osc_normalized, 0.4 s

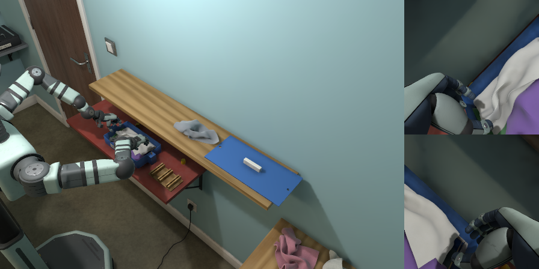R 596 -75 901, 23 21 -95, 97 7 25, 34, tips 13 16 104, 18 62 105, 4 63 106, -11 63 102. L 588 131 900, 12 -13 -98, -99 -1 -12, 26, tips 13 -13 105, 13 -66 105, 5 -36 62, -8 -34 55. Base. Camera -49 -1132 2116, 53 50 -69, 69 -72 1

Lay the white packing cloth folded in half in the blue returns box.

[0.000, 0.000, 0.000, 0.000, 0.000, 0.000, 0.16, 0.000, 0.000, 0.000, 0.000, 0.000, 0.000, 0.000, 0.000, 0.000, 0.000, 0.000, 0.000, -0.037, 0.001, 0.102, -0.035, -0.114, 0.000, 0.37, 0.000, 0.000, 0.000, 0.000, 0.000, 0.000, 0.000, 0.000, 0.000, 0.000, 0.000, 0.000, 0.000, 0.000, 0.000]
